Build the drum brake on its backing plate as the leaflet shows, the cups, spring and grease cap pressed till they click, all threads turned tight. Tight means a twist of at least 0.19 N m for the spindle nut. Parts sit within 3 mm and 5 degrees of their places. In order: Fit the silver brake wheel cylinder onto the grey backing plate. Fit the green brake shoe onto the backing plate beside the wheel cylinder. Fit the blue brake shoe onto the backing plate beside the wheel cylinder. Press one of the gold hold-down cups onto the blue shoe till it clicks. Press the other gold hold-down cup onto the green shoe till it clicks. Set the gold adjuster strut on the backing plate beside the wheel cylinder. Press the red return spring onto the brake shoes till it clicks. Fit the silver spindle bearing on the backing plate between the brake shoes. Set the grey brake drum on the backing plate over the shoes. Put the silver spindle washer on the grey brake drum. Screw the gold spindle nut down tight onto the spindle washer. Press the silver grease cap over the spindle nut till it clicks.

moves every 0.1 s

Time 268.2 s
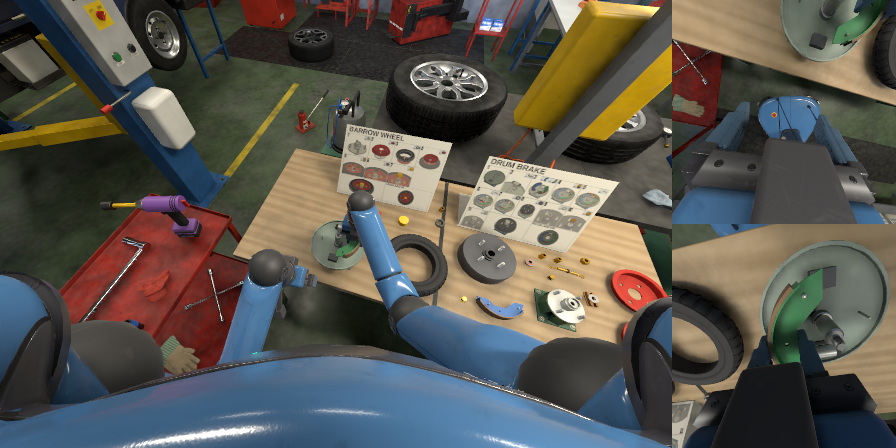C558 R514700355501600500405501530038e539649279 L468674311510596524597495478094e436654231

hold
hold
R502504499
R504510498
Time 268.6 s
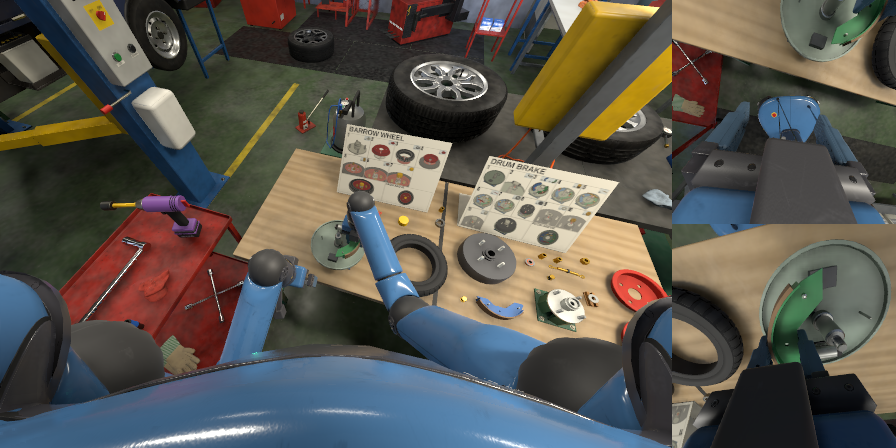C558 R514701355501600500405501530038e539649279 L468674311510596524597495478094e436654231

R503514498
R501514500
R500512500
R500509500
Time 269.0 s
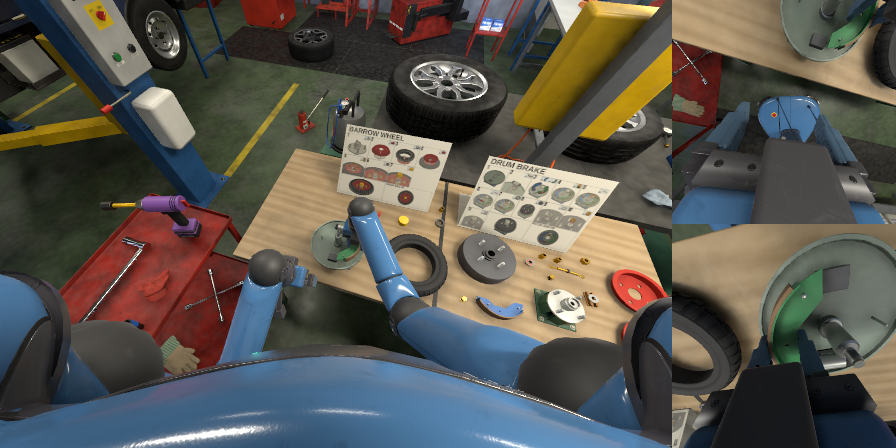C558 R515707354501600500405501530038e539649278 L468674311510596524597495478094e436654231

R501506499
R502502499
R501502499
R501505499
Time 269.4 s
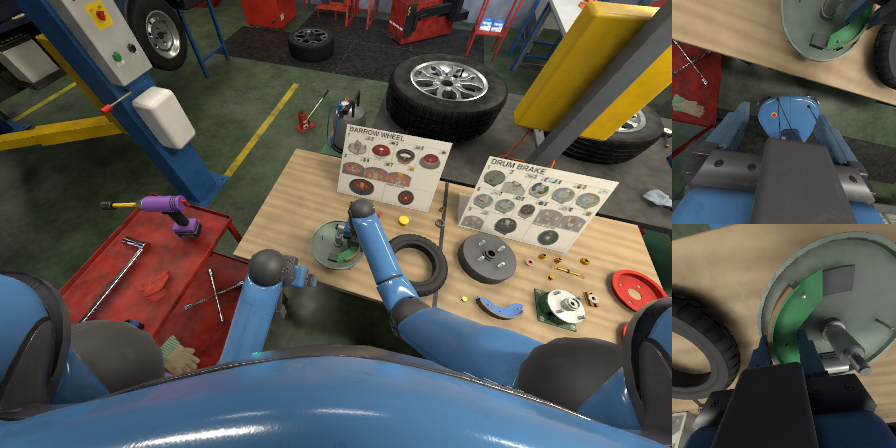C558 R515709354500600501405500530038e540649278 L468674311510596524597495478094e437654231

R501505500
R501504500
R500503500
R499502500
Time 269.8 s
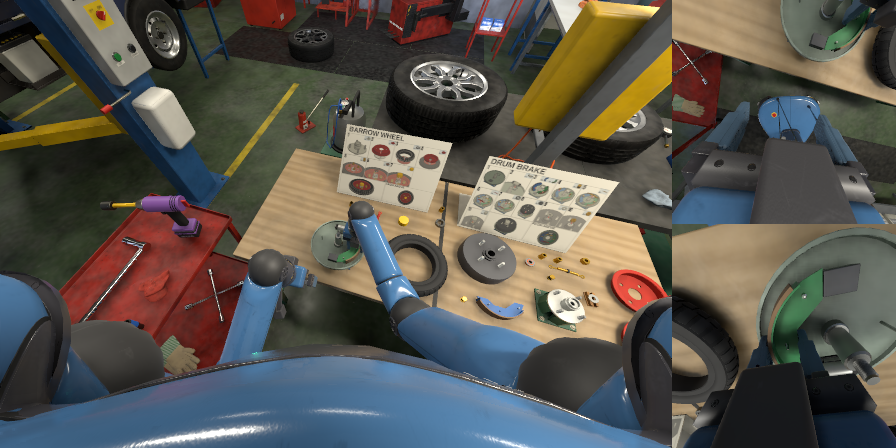C558 R515711354500600500405500530038e540649278 L468674311510596524597495478094e436654231

hold
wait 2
R500501499500500500510
R500501499500500500507
hold
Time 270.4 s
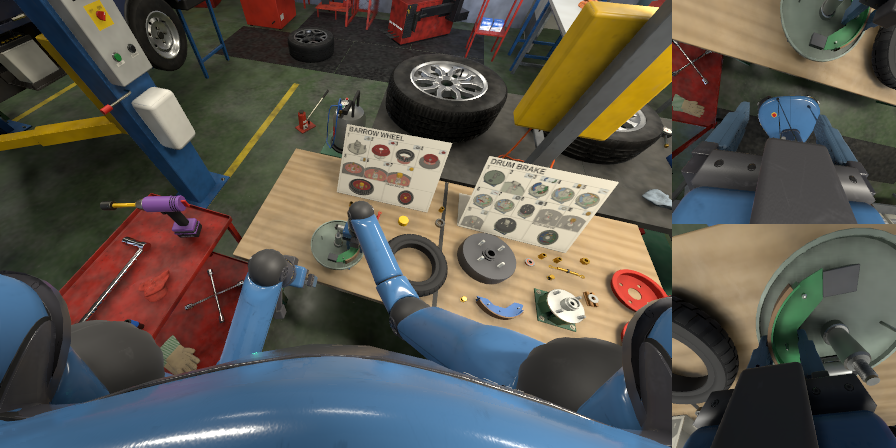C558 R515711354500600500405500530039e540649278 L468674311510596524597495478094e436654231

hold
R500500500
hold
hold
hold
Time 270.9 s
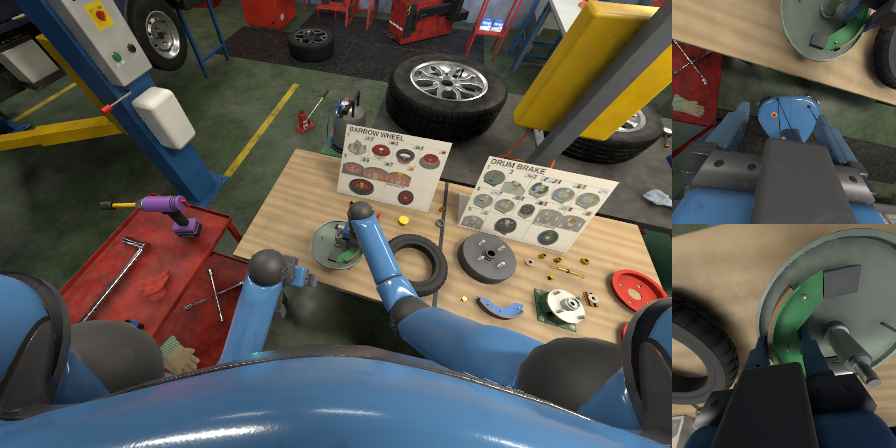C558 R515712354500600500405500530045e540649278 L468674311510596524597495478094e436654231

R500494500
R500483500
R506475497500502500500
R517474492500506500500
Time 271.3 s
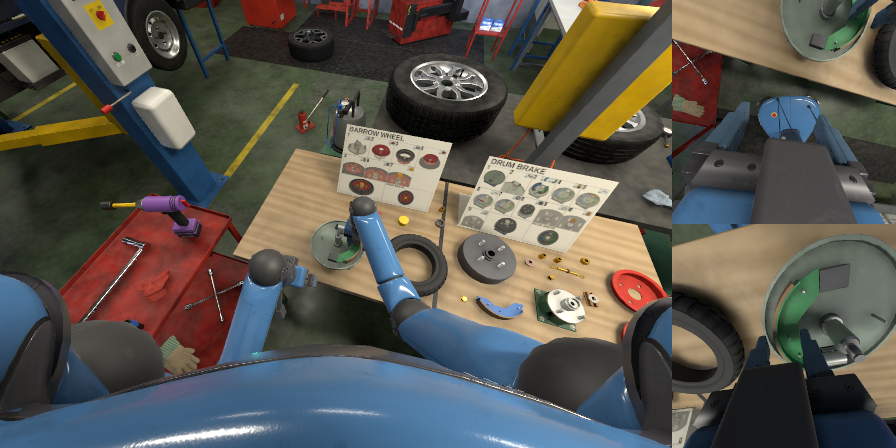C558 R517704353500600501406500533045e540649277 L468674311510596524597495478094e437654231

R525480488500509500514
R528488487500511500500
R531494486500512500500
R534496484499513500500
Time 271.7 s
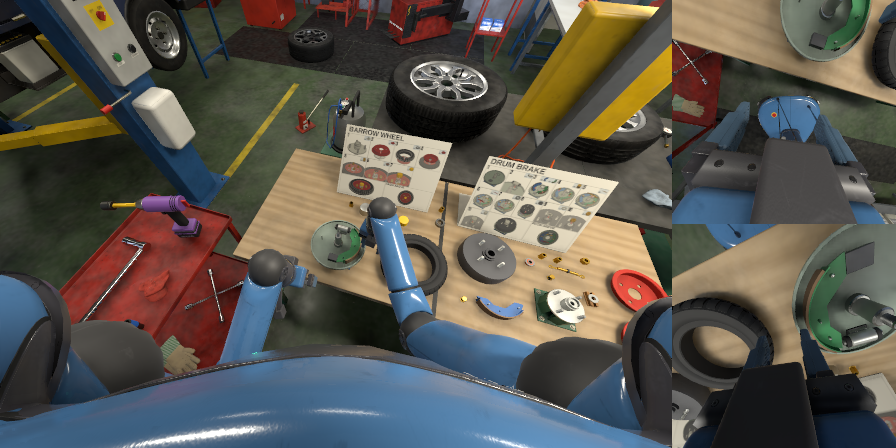C558 R530699348500600501412500548048e545652271 L468674311510596524597495478094e436654231

R534497484499513500500
R531499486500512500500
R532501485500512500500
R538501483500514500500
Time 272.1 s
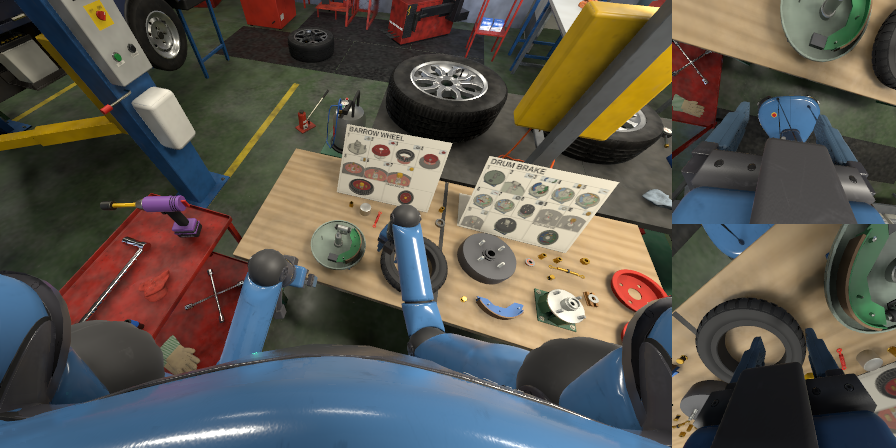C558 R545698341499600501424499565059e549654263 L468674311510596524597495478094e436654231

R540502482500514499500
R536504483499512499500
R533505484499512499500
R534505485500512499500
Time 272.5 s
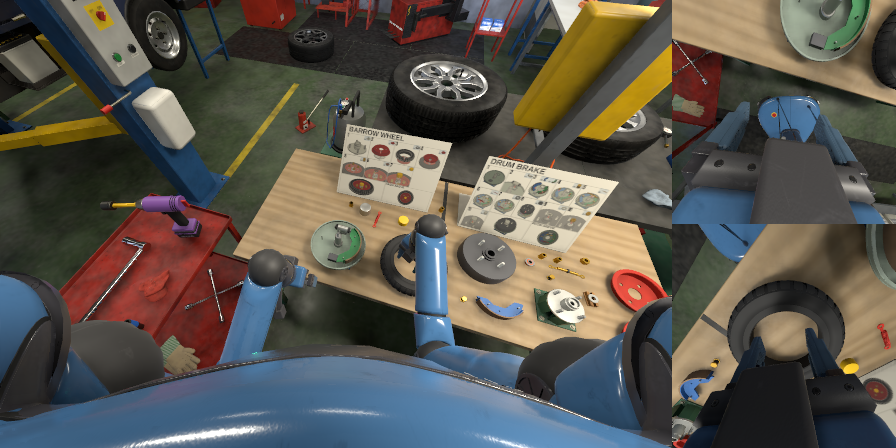C558 R560700334500600500438500578059e552656256 L468674311510596524597495478094e436654231

R537507483500513500500
R542507481500515500500
R542507480499515499500
R537506483499513499500
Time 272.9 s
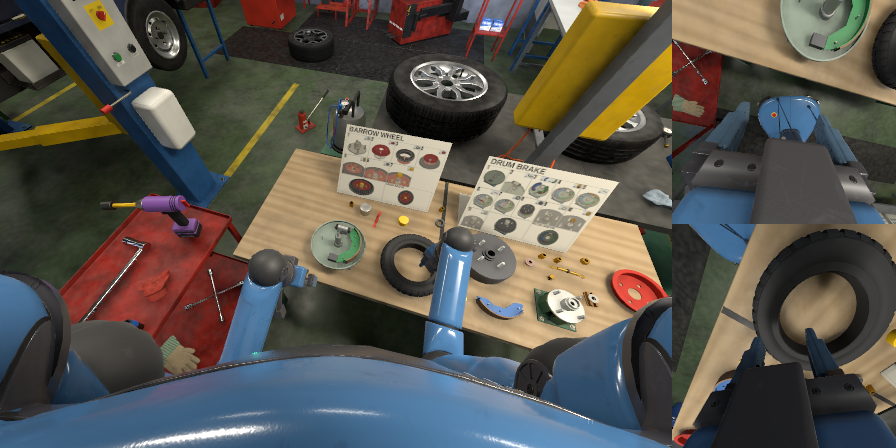C558 R578703326500600500456500590059e553656251 L468674311510596524597495478094e436654231

R534505485500512499500
R534505485500512499500
R533504485500512499500
R531503486500511499500
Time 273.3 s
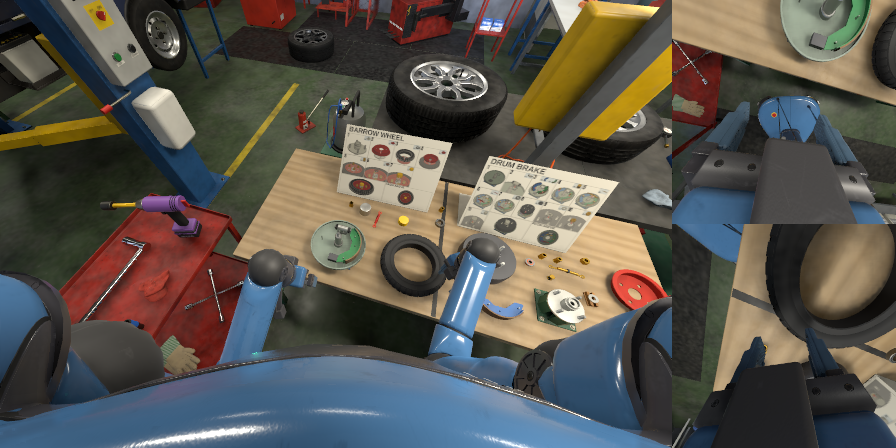C558 R593705319500600500474500596059e554656250 L468674311510596524597495478094e436654231

R531503485500512500500
R533504484499513500500
R534503485499512499500
R531502487500511499500
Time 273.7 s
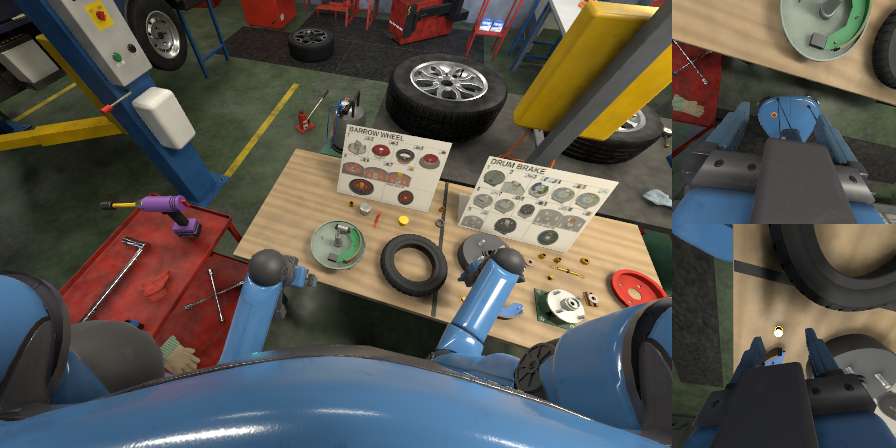C558 R607707312500600500492500600059e556656251 L468674311510596524597495478094e436654231

R530503486500511500500
R533504484500512500500
R534503485500513499500
R531503486500512499500
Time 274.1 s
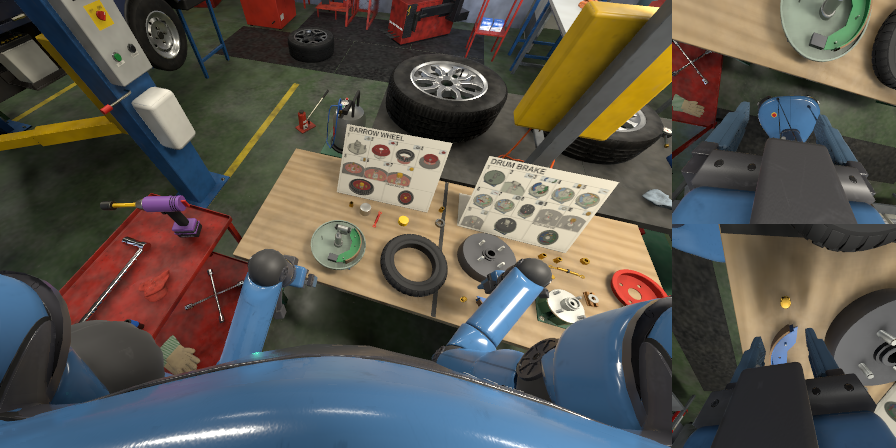C558 R622709306500600500511500599059e561655253 L468674311510596524597495478094e436654231

R531504486500511499500
R533505485499512500500
R531504486499511500500
R524503489500508499500
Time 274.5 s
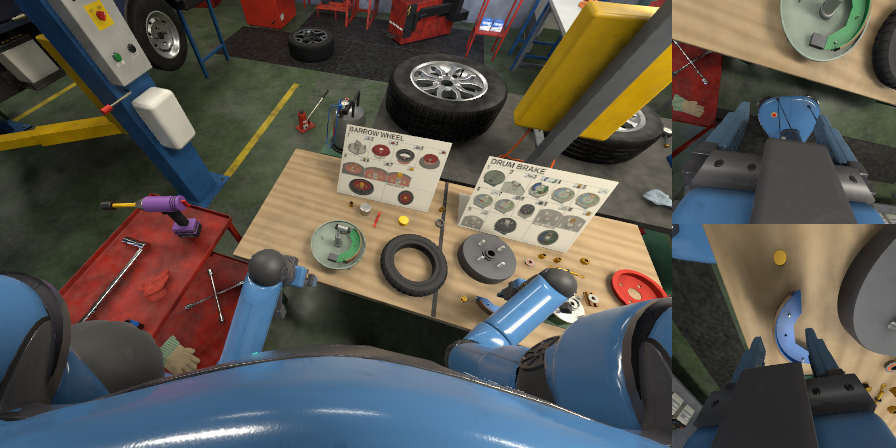C558 R635711300500600500527500596059e568654256 L468674311510596524597495478094e436654231

R514502493500505499500
hold
hold
hold
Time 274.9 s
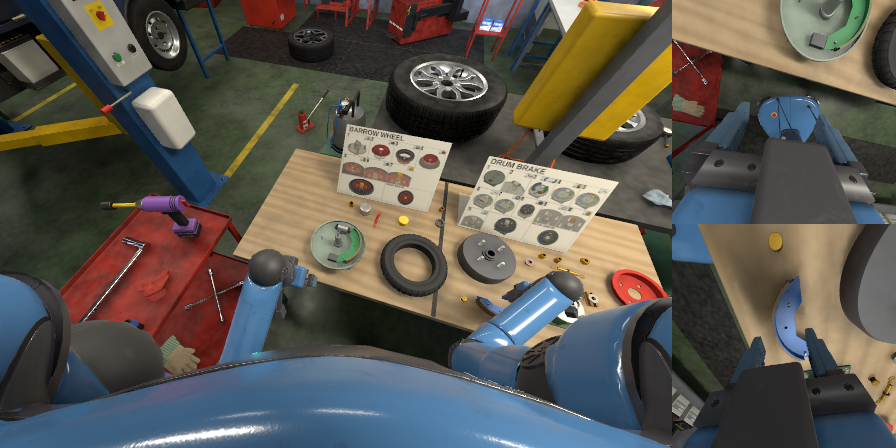C558 R638711299500600500530500595059e570653256 L468674311510596524597495478094e436654231

hold
hold
R500500501
hold
hold
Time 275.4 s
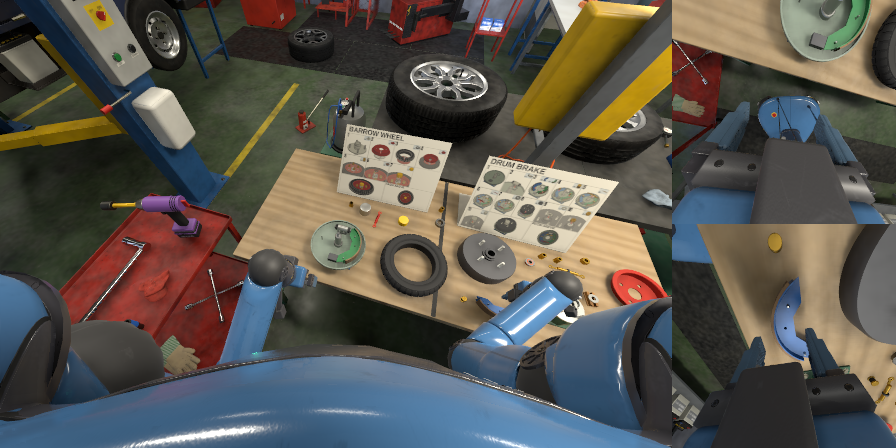C558 R637711299500600499530500595059e570653256 L468674311510596524597496478094e436654231

hold
R501511499
R502521498
R502523498501500501500
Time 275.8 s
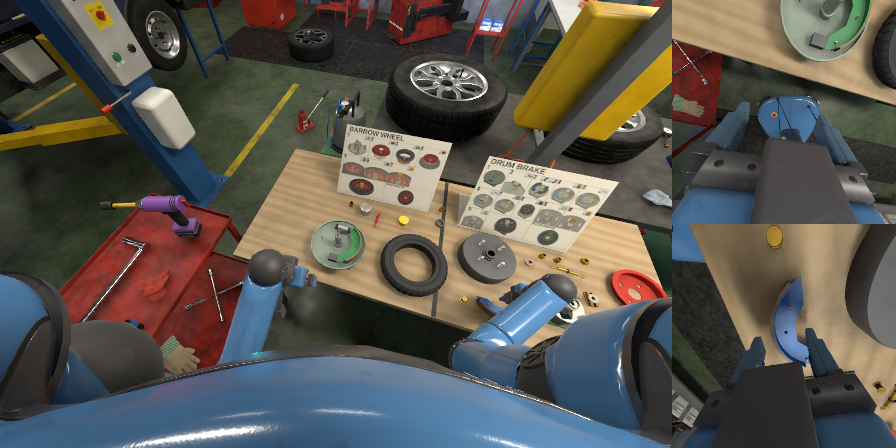C558 R638717298500600500530500595059e570653257 L468674311510596524597495478094e436654231

R501521499
R500517499
R500512499
R500506500
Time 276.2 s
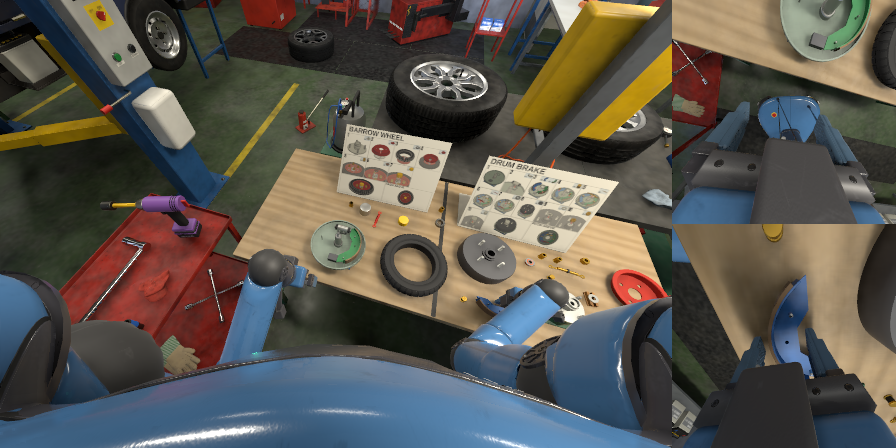C558 R638724298499600500530500596059e571653257 L468674311510596524597495478094e436654231

hold
hold
R500500500500500500460
R500500500500500500460
R500500500500500500460
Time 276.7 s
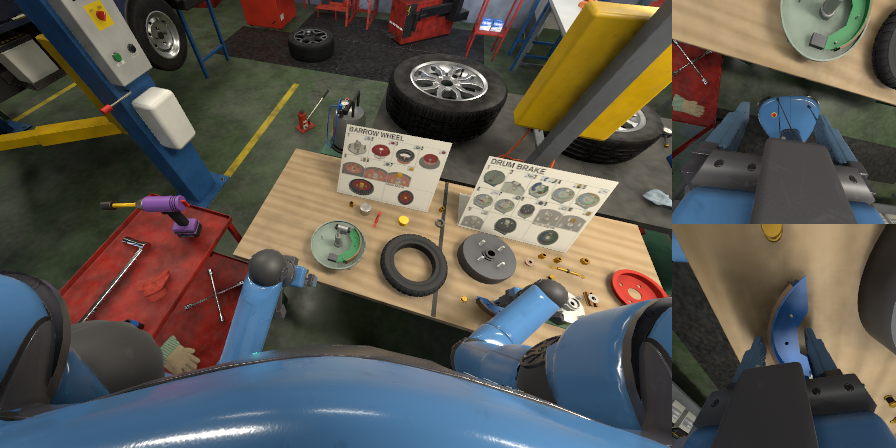C558 R638724298500600500530500595049e571653257 L468674311510596524597495478094e436654231

R500499500500500500460
R499499500500500500462
hold
hold
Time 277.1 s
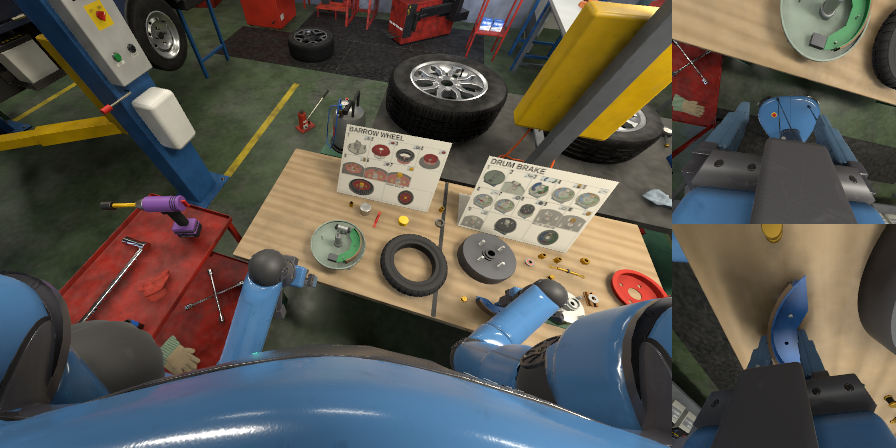C558 R638724298500600500530500595038e571653257 L468674311510596524597495478094e436654231

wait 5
R501499499
hold
hold
hold
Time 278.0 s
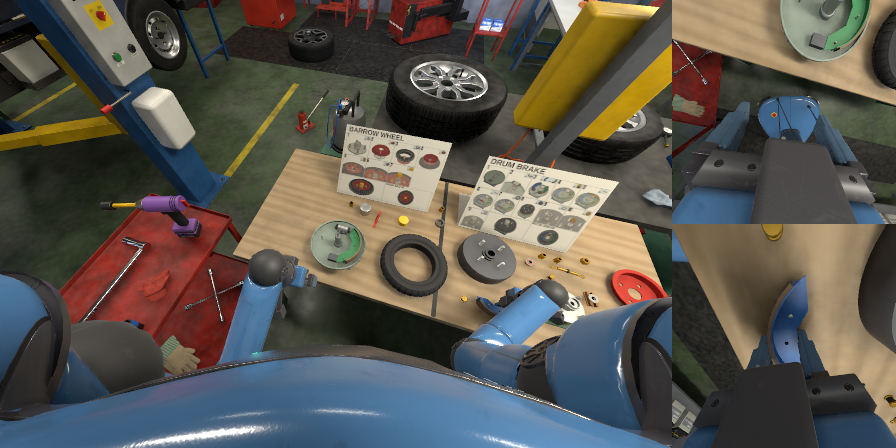C558 R638724298499600500530500596038e571653257 L468674311510596524597495478094e436654231

R499488500
R499476500
R495469502500501500500
R489468505500502500500
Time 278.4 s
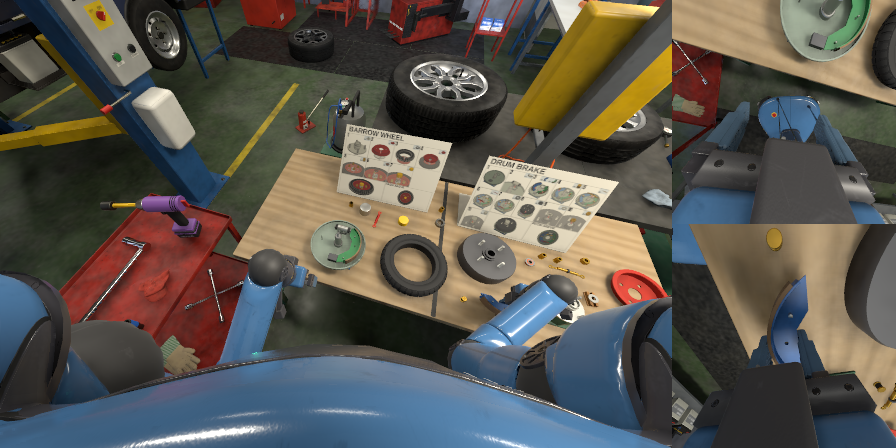C558 R637714299500600500531500595038e569654256 L468674311510596524597496478094e436654231

R480475509500504500500
R471485513500506500500
R467491514500507500500
R467491515500507500500
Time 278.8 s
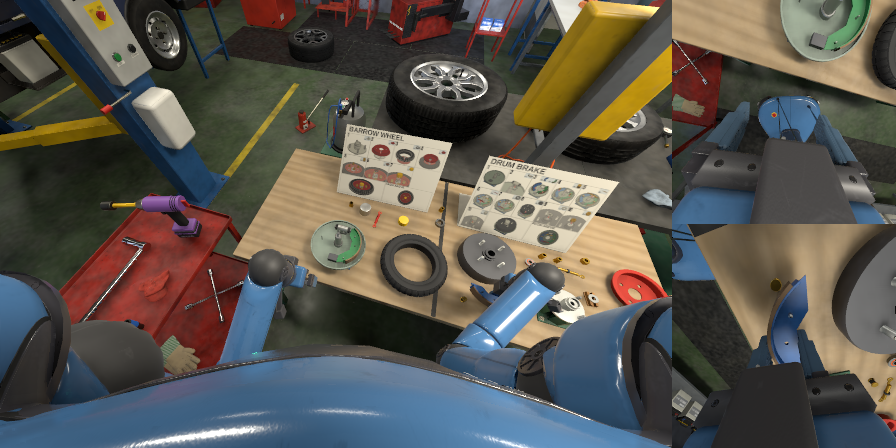C558 R624707304501600500539500592038e563655254 L468674311510596524597496478094e436654231

R466490517501507500500
R463490518501507500500
R461490519502508500500
R461490521502509500500
